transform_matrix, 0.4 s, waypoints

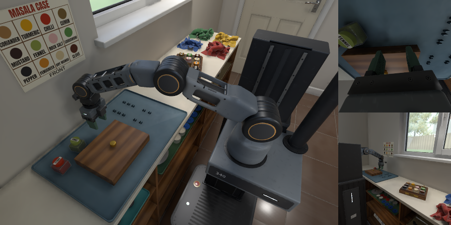R 213 -598 87, 0 0 -100, -99 -12 0, 51. Base. Camera 586 -58 703, -64 -33 -69, -48 88 2
matrix: 0.122 -0.992 0.004 0.213 -0.992 -0.122 0.004 -0.598 -0.004 -0.005 -1.000 0.087; gripper: 0.051
base: 0.000 0.000 0.000

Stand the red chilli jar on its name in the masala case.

base: 0.115 0.000 0.003
